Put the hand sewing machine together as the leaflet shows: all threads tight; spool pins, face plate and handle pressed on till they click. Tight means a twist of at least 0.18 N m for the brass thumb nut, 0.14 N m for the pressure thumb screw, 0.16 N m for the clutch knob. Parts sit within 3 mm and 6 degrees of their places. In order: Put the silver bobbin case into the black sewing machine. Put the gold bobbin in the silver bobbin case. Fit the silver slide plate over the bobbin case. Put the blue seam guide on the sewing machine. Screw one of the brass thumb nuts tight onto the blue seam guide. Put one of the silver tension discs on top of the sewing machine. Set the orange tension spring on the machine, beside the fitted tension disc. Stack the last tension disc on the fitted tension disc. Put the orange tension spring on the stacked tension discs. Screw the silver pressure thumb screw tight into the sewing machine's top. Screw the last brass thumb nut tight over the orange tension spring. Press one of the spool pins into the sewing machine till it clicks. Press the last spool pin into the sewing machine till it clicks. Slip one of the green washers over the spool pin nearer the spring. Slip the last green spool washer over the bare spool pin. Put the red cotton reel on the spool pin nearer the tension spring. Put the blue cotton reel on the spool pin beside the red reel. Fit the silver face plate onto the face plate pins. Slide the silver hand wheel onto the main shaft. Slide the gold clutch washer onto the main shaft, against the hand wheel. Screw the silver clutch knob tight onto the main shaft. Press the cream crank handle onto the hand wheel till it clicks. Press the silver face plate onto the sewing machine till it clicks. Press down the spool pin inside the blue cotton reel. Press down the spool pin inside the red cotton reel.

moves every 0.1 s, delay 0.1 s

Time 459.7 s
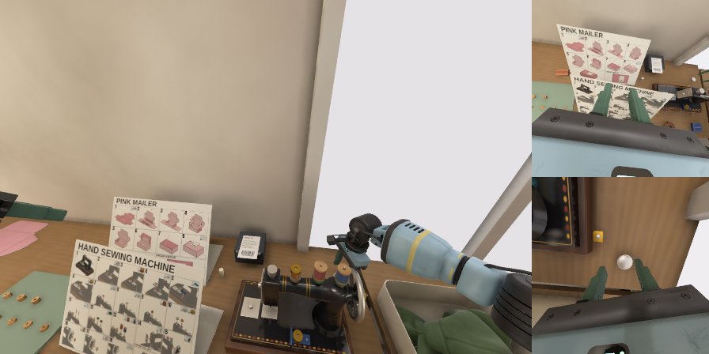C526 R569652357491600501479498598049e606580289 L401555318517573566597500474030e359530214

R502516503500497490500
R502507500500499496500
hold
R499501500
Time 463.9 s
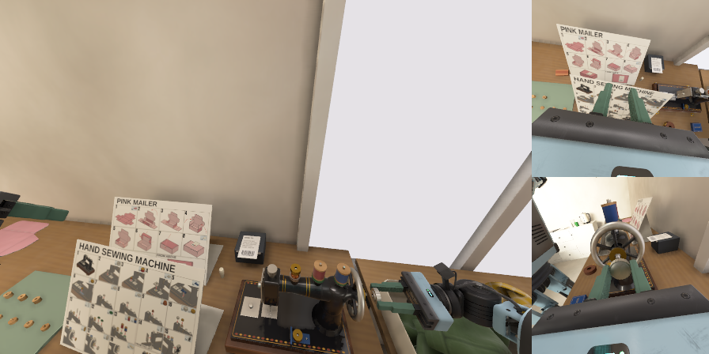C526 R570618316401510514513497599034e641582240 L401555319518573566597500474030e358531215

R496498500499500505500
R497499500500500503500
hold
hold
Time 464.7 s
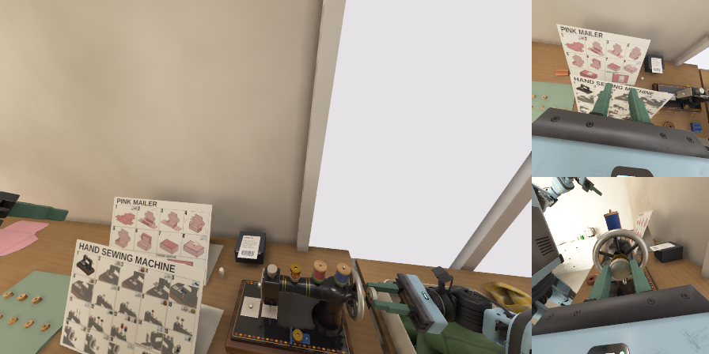C526 R567616316401500514514499599034e639585240 L401555319517573566597500474030e358531215

R495500500500500500504
R495500501
R496500501496500501500
R498500500477500503500
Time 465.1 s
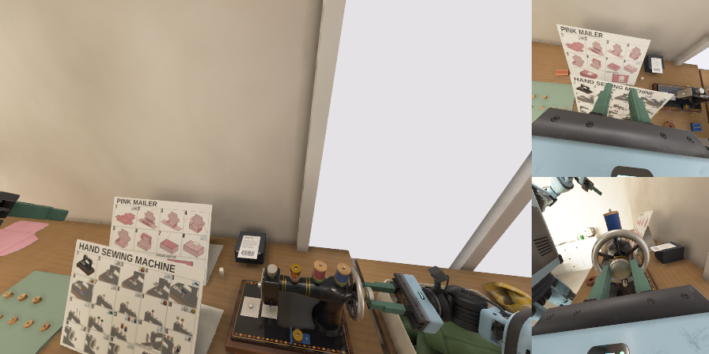C526 R565616316401500514514500599034e639586240 L401555319517573566597500474030e358531215

R498500500458500506500
R499500500449500507500
R499500500447500507500
R499500500447500507500e502491507
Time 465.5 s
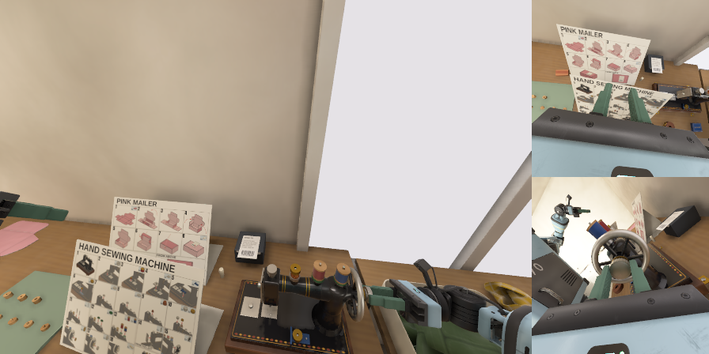C526 R565616316401500513510567573033e639583242 L401555319517573566597500474030e358531215

R499500500447500507500
R499500500447499507500
R499500500447499507500
R499500500447500508500
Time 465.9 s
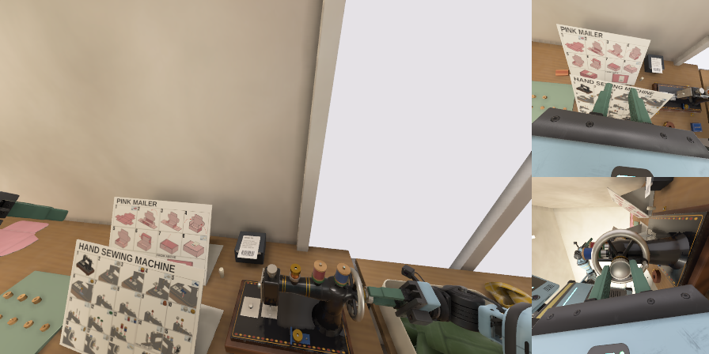C526 R565616316401499513501599512033e640581244 L401555319517573566597500474030e358530215

R499500500448500508500
R499501500448500508500
R499501500447500508500
R499501500447500508500e501493506
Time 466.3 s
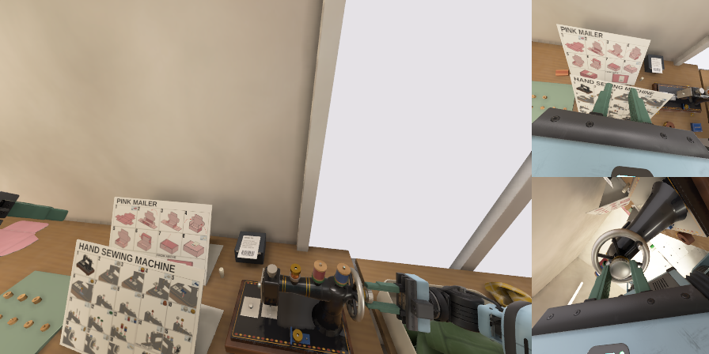C526 R565616316401498513489570430033e640578246 L401555319517573566597500474030e358530215

R499501500447500508500
R500501500447500507500
R500501500447500507500
R500501500447500507500
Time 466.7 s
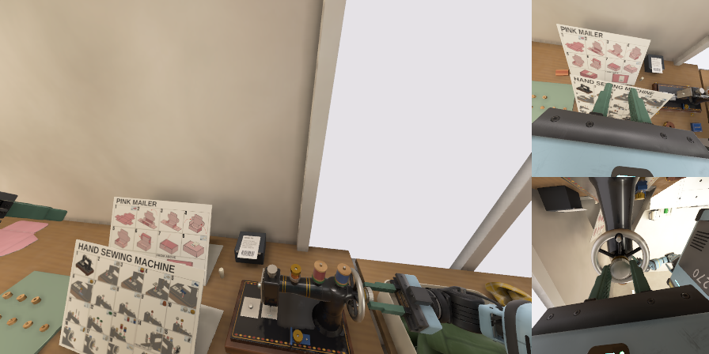C526 R565616316401498514486496401033e641575247 L401555319517573566597500474030e358530214

R500501500447500508500
R500501499447500508500
R500501499448499507500
R500501499448499507500
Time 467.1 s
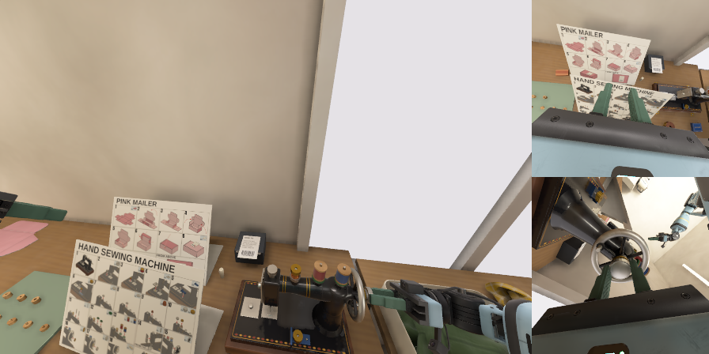C526 R565616316401498515491425434033e641573248 L401555319517573566597500474030e358530214

R500501499447499508500e500493505
R500501499447499508500
R500501499450500507510
R500501499469500505509
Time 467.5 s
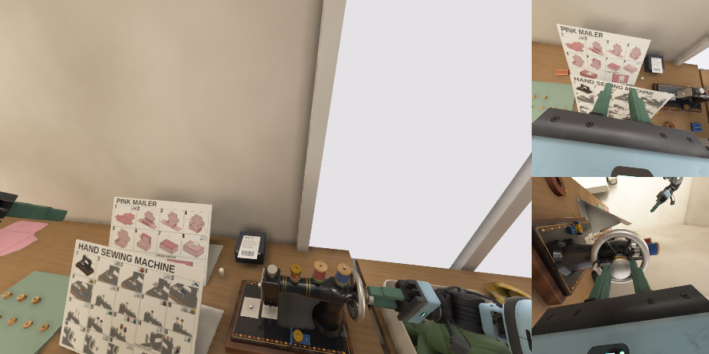C526 R565616316401500515501400507037e641570249 L401555318517573566597500474030e358530214

hold
hold
R500499501504500499500
R500500501522500497500
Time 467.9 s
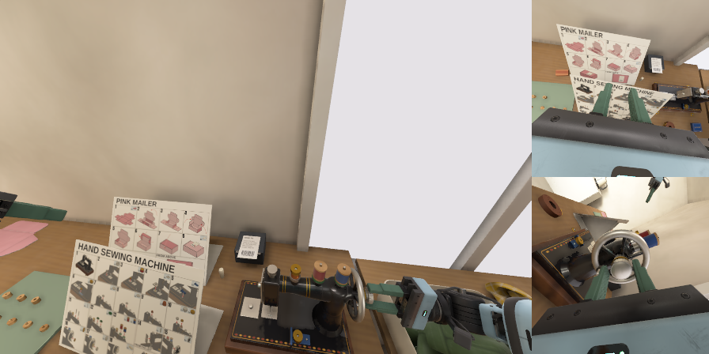C526 R565616316401499515503401514042e641570249 L401555318517573566597500474030e358530214

R500500500543500494500
R500500499552500493500
R500500500553500493500
R500500500553500492500
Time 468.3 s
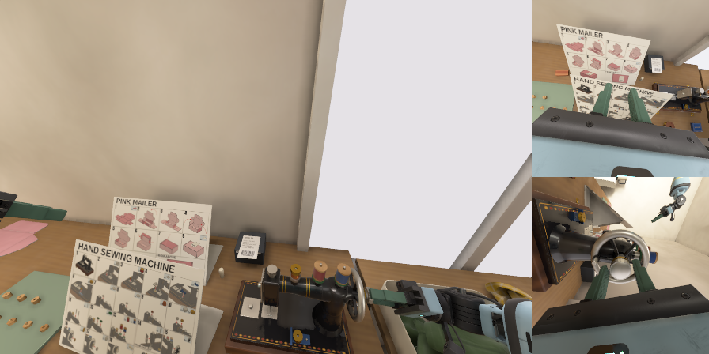C526 R565616316401498515494417445042e641573248 L401555318517573566597500474030e358530214

R500500500553500492500e499502499
R501500500553500493500
R500500500553500493500
R500502500553500493500
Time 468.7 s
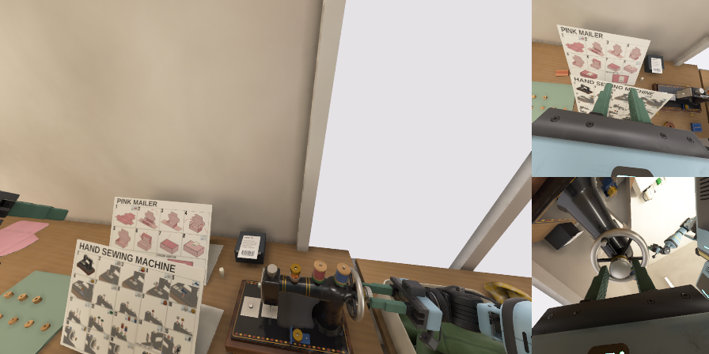C526 R565617316401498514487473404042e641574248 L401555319517573566597500474030e358531215

R500500501554500493500
R500500500553500493500
R500500500553501493500
R500500500554501493500e501502498
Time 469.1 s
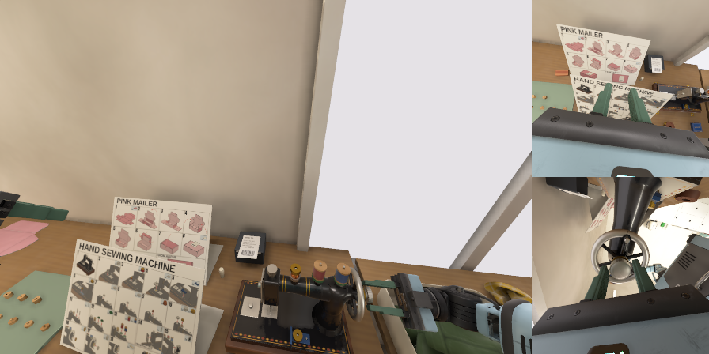C526 R565617316401498513489561422042e640578246 L401555319517573566597500474030e358531215

R500500500553500493500
R500499500553500493500
R500499500554501493500
R500501500553501493500
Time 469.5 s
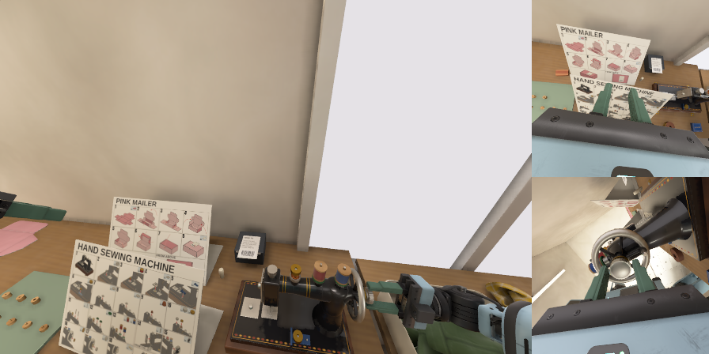C526 R565616315401498512497600491042e640580244 L401554318517573566597500474030e358530214

R500500500553501493500
R500500500553500493500
R500500500553500493500
R500500500554501493500e499504496
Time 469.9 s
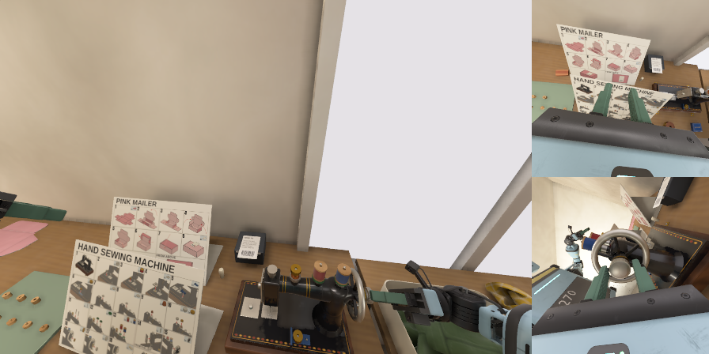C526 R565616316401499512508574566042e639583242 L401555318517573566597500474030e358530214

R500500500554501493500
R500499500553500493500
R500501499552500493500
R500500500553500493500
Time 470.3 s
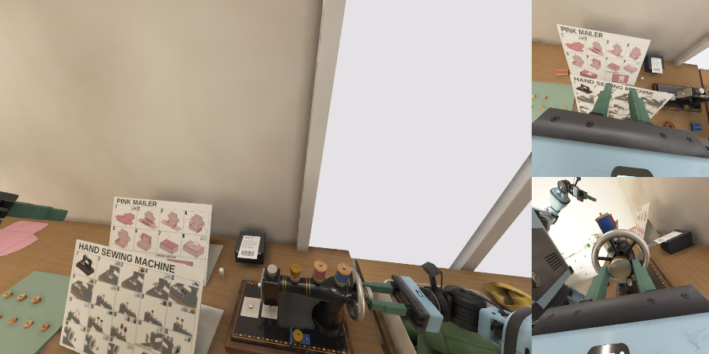C526 R565616316401500513513502599042e639586240 L401555319517573566597500474030e358530215

R500500500554500493500e497508495
R500500500553501494500
R500500500549501494488
R499501500530500496500
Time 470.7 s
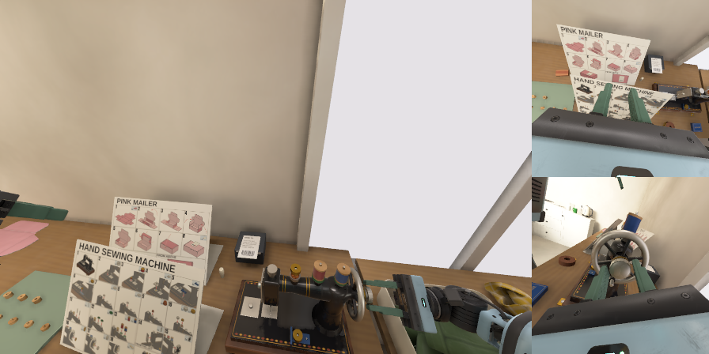C526 R565617316401499514511429570041e637590238 L401555319517573566597500474030e358531215

R500500500511500498500
hold
hold
R500500500500500500495
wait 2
R500500500477500503500
